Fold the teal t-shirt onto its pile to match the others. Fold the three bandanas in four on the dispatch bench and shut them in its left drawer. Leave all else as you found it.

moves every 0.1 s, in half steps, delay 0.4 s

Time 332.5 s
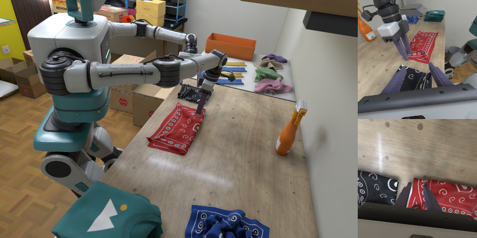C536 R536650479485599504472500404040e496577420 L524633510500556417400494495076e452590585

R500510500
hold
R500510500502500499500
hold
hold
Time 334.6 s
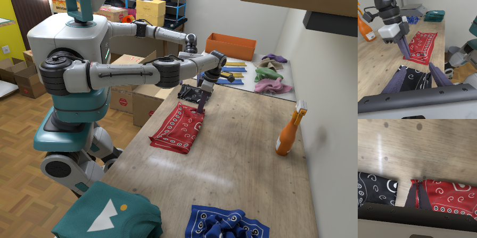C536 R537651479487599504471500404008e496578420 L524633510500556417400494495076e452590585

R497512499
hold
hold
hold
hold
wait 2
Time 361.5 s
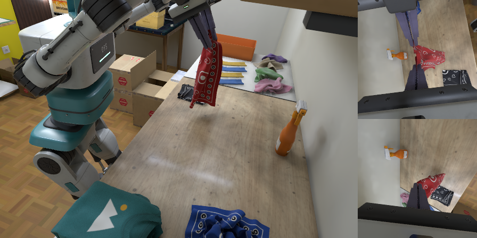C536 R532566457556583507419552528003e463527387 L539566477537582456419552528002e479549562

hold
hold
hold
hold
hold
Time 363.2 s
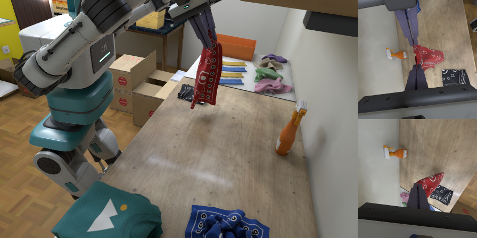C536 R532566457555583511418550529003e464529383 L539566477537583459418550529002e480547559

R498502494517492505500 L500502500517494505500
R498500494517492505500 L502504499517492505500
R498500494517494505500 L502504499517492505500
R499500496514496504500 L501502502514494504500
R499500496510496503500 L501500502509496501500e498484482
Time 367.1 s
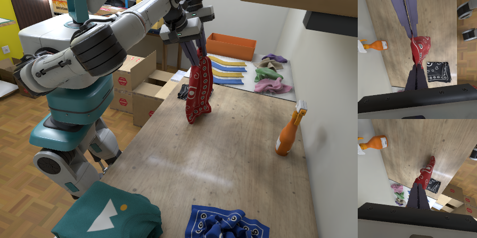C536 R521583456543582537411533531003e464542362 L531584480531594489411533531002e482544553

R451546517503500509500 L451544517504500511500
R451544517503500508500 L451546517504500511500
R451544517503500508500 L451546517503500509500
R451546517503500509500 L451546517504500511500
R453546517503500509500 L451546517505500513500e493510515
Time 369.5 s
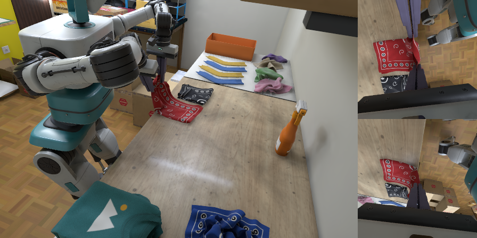C536 R480621470522586545406507533003e470550366 L489623495500600500406500533002e477558569

R535490490497502499500 L535488492503500509500
R539492491499500496500 L541490490503500509500
R543498489501500497500 L542498487504500511500
R542504487501500502500 L542504487505500513500
R542510485501500504500e499514490 L544512487505500513500e525502457
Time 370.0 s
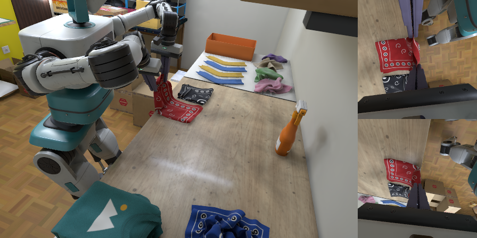C536 R485619469524587544406509533003e470551364 L494621493495600502406494533002e481558564

R542516485 L544518487504500511500
R542518485501502502500 L543520485506500511500
R542522485501502504500 L543520485506500511500
R540526486501500504500 L542524485505500513500
R536528487501500504500 L538528487505500513500
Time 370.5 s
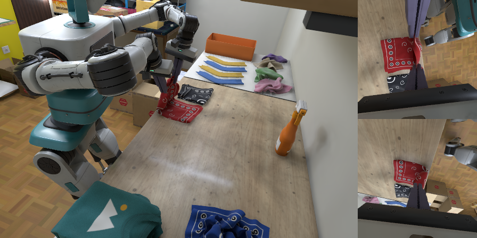C536 R495620466523587544406508533003e469554362 L504621490483598505407483533002e486559556

R532530489501500504500 L536532487504500511500
R530532489503500503500 L534534488504500511500
R528536490503500503500 L532536489504500511500
R526540489501500504500 L530540489504500511500
R523540492 L526540491506500511500
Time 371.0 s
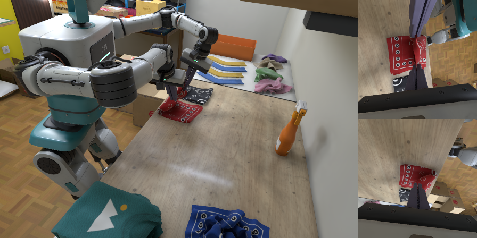C536 R507627462520587545406504533003e471562360 L517628486470595510411468531002e494565539

R521538493501500502500 L525540491505500509500
R517534494 L521536493503500508500
R513530495 L517532494502500506500
R509522497 L511522496501500504500
R508516497 L508514497
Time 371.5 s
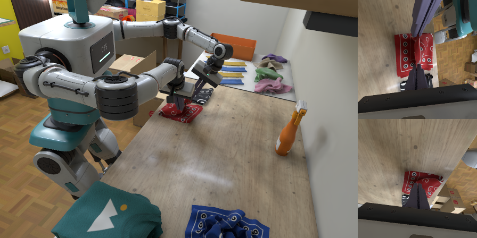C536 R513636459517587546406501533003e472568360 L524638483460591513415458530002e498571527

R504508499 L504508499
L503504501502500499500
hold
hold
hold
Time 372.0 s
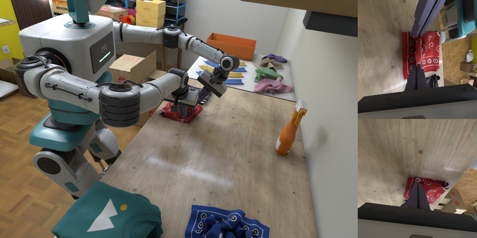C536 R517643458517587547406501533003e473572360 L528645482455588515417453529002e498578516

hold
hold
R499500498501500502500
hold
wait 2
R500498500500500500532 L502498499498500501538
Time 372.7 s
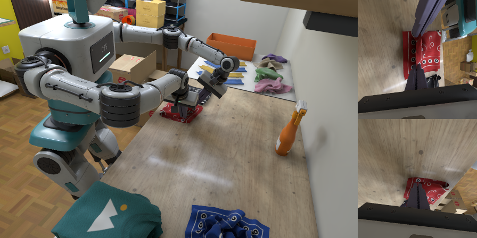C536 R517644458517587547406501533003e473573360 L528645482455588516417453529002e498578516

L502496499
R501496502 L502496499
L502496499499500498500
hold
hold
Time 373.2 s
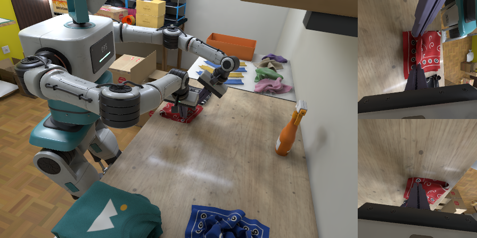C536 R517643458517587547406500533010e473573360 L529645482455588515417453529002e498578516

hold
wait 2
R504498499499500498500 L506498498499500496500e502490499
R509496497498500494500 L511496496497502492500
R515494495497500491500 L518494496498502488500
R521492493496500489500e498482501 L523492492497500484500
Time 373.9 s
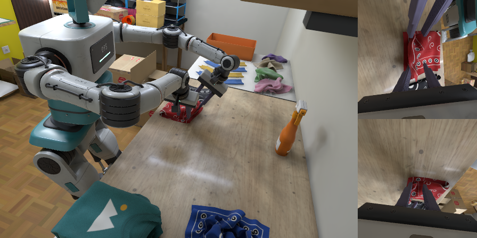C536 R517643458517587547406500533035e473573360 L529645482456588515417453529040e498577516

R525490491496500489500 L526490491493500481500
R526488491495500487500 L528488490493500479500
R528488490495500485500 L530486489492500477500
R528486490495500485500 L528486490492500477500
R525482491495500485500 L525484491491500480500
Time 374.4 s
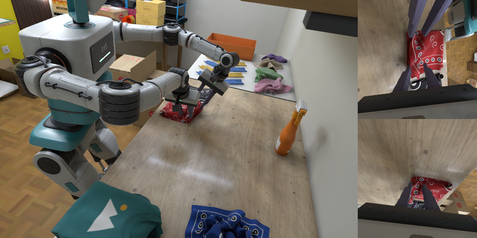C536 R521642457523586545406508533035e473570360 L533643480465593513413463531040e498573520

R523476492495500485500 L523478492493500479500e494474530
R521472493496500489500 L519472493493500479500e492470532
R517470494497500491500 L515466495493500479500
R515464495497500491500 L513462495491500480500
R511460496497500492500 L511460494491500480500
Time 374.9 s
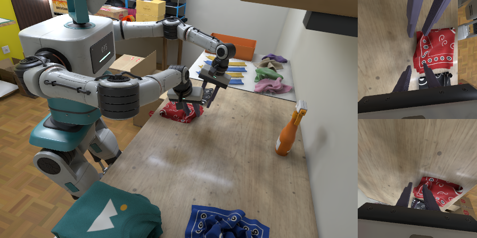C536 R528637454534585541408522532035e472566361 L541639478485599505407484533040e497568528

R509460497497502492500 L509462497493500481500
R509464497498502494500 L508466497494500483500
R508472497499500496500 L508472497495500487500
R506480498499500496500 L504482499497500491500
L502492499
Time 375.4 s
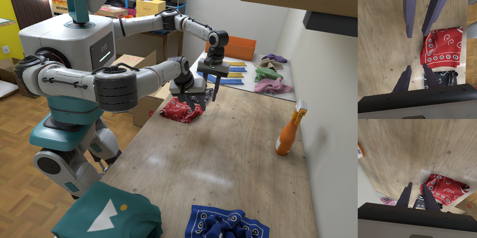C536 R532628453542582538410531531035e471561360 L544629476505600498406505534040e494561537

R500498500
hold
L500500500
hold
B500500493
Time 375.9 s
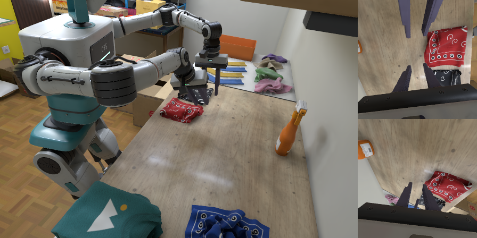C536 R534622452545581537412534532035e471559360 L546624476514599495407515533040e493559541

B500500482
B500500468
R499500498 L501500496 B500500456
R499500498 B500500446
R499500498 B500500438
R499500498 B500500431
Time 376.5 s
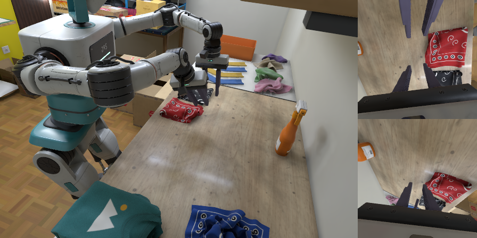C536 R533622449546581536412534534035e468559359 L546624473514599495408515536040e495559538

R499500498 L499500498 B500500426
B500500424
B500500425
B500500429
B500500434
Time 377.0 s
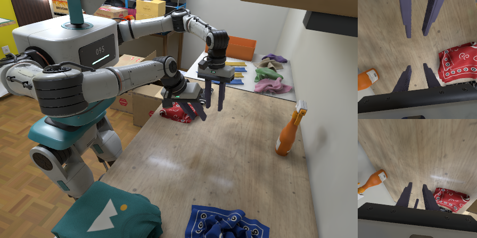C536 R528622422552581526421534551035e445559347 L545624441512599492417514554040e509559516

B500500441
B500500450
R501500502 L501500502 B500500461
B500500474
B500500487
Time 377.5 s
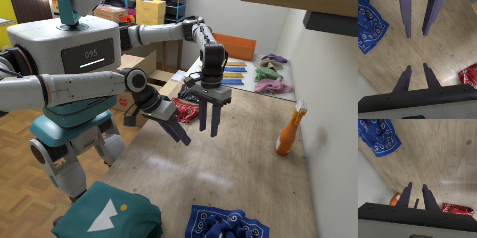C536 R512622388557581510438534571035e412559339 L534624402510599489435514575040e520559484

R503500503 L503500503
hold
hold
R499500498
hold
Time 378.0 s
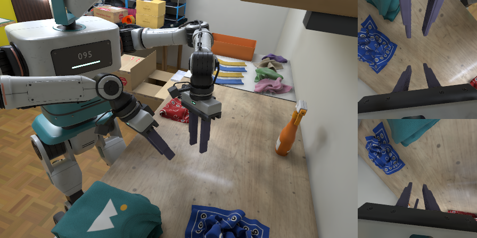C536 R502622374558581503448534578035e396559339 L525624386508599488446514583040e522559469

hold
R500500500500500500507
R499500496499496503500 L499500498500498500500
R499498492497492503500 L499500498498496501500
R500498487497490503500 L501500496499492503500
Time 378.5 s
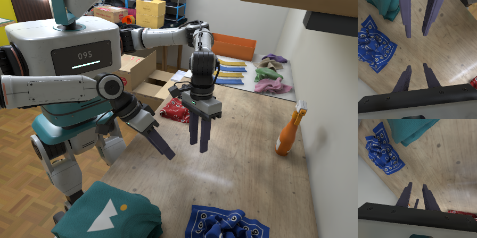C536 R502622375558581503448534578035e396559339 L526624386508599488446515583040e522560470

R498498484496488506500 L501500496499490503500
R497496480494484508500 L500500494499490503500
R496496478493480509500 L500500494497488503500
R496494472493476509500 L500500494495484504500
R495494468491474512500 L499498492495482504500
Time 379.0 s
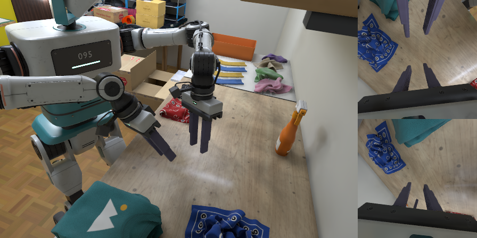C536 R502622373556583505443534574042e396559339 L526624386508599488442515580040e522560469

R494494464490472514500 L499498492498482505500
R494492464488468515500 L499500490496480506500
R495492461488466515500 L500500489496478506500
R494494460488466515500 L500500489496478506500
R494494460488468513500 L500500489496478506500
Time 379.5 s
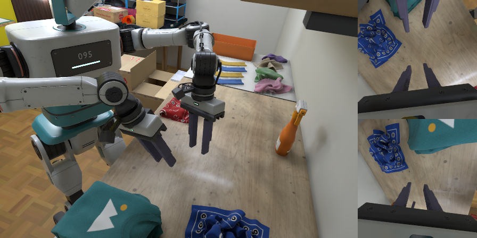C536 R501621365546588509425533558042e397560339 L526624384506599485431515571040e522560469

R494492458488468513500 L500500489495478504500
R494490458488468515500 L500498489495478504500
R494492458488466515500 L500500489496480506500e497494499
R494492458488466515500 L500500489496480506500
R493492456488468515500 L500498489496478506500
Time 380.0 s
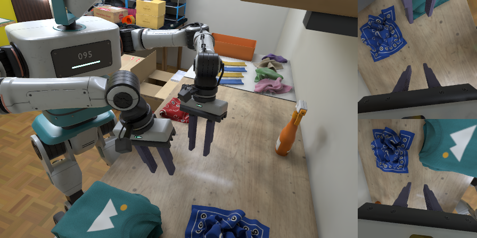C536 R499619354530595512408526528042e403561342 L526624381504598482417513554040e522561468

R494490458488468513500 L500498489496478506500
R495492455486468514500 L500500489496478506500
R495492455486466515500 L500500489495478504500
R496492457488466513500 L501500491495480504500
R499496462487468507500 L501500491496480506500
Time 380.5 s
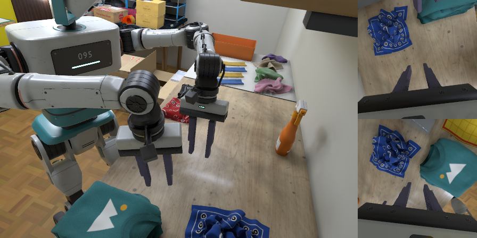C536 R497616343514599509401514496042e414560348 L526623378503598479407511535040e522560467

R502502463485468501500 L500498489496478506500
R506506468487468494500 L500498487496478506500
R510508473487466488500 L500498489494478506500
R510508475486466486500 L499500490494478506500
R511508477488468485500 L500500489495480504500
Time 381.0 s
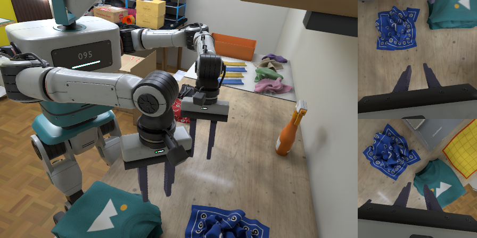C536 R496614332502600500406502465042e426560360 L526623375503597476401507516040e522561467

R511508477489468487500 L502500487495480504500
R511508477489468487500 L500502483496478506500e495494491
R511508477489466487500 L498504477497478503500
R511508477489466487500 L496506470497478499500
R511508477486468486500 L494510466497478499500
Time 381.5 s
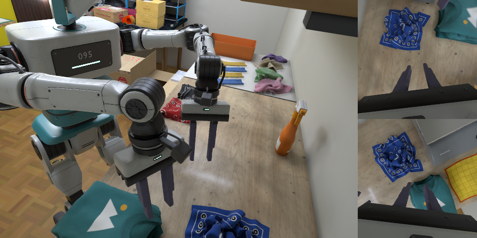C536 R499617324516598490425506435042e416560350 L526623372504596471400502493040e522562466

R510508480486468486500 L494510464496478499500
R509508482490470489500 L494510466496478499500
R509508482492472490500 L495508468497482499500
R509506484492476490500 L497508473497484499500
R506506487492480490500 L498508475497486499500
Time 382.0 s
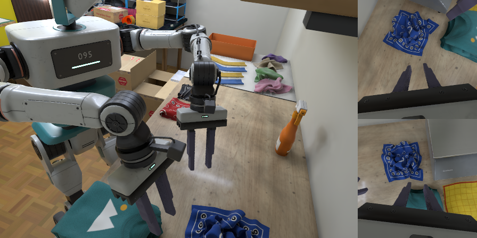C536 R502619318531594486447505415042e409562345 L525625365508595470403500474040e519561461

R506504492494484494500e484520491 L497506480497488499500
R502502493496490495500e490528491 L498504482497490499500
R501502496 L497504486498492501500
L499504490500494500500
hold
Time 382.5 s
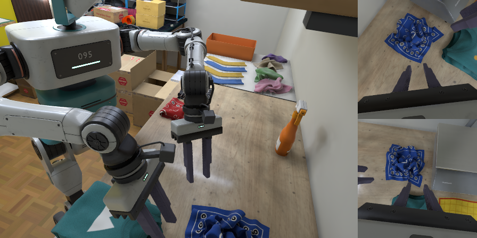C536 R504621314543590488468502405042e403566340 L524627357514594469409500459040e515562453

hold
hold
hold
R508510497501504502500
R515524495499508503500
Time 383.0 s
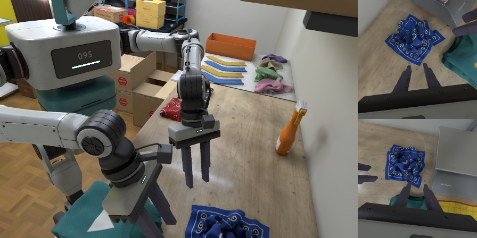C536 R504621314544589488471501404042e402570339 L524628354516594470411500454040e512563450

R523538492499514504500
R526546491500518506500
R525552491500516506500
R521554493501514504500
R515554495501508502500
R511556496
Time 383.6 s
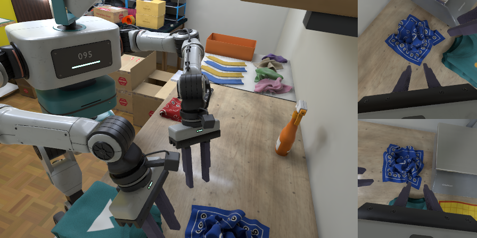C536 R507626312542590485465501406042e407571341 L524628354516594470411500454040e512563450

R508548497
R504534499
R502518499
hold
hold
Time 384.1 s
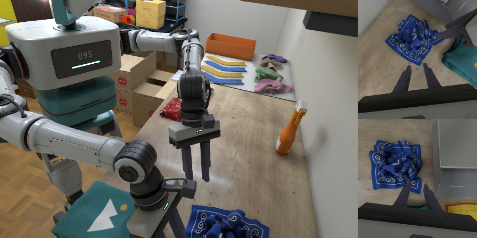C536 R512642311537591482456500410042e417579348 L524628354516594470411500454040e512563450

hold
R501504502500502500495
R501508504500504500500
R501512504
R501512502500502500500
R500514500
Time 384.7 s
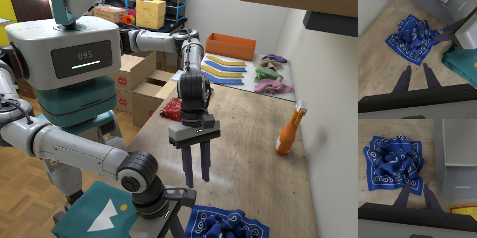C536 R513645311537591482457500410042e417580348 L524628354516594470411500454040e512563450

R500512500
R500508500
hold
hold
hold
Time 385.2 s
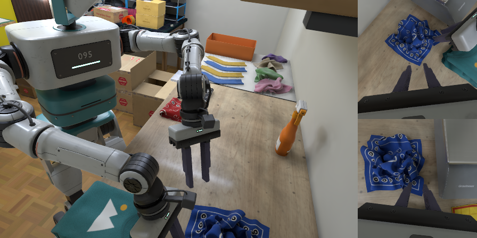C536 R513648311536591481454500411037e418581349 L524628354516594470411500454040e512563450

R500502500
R500504500
R500508500
R500508500
R500510500
hold
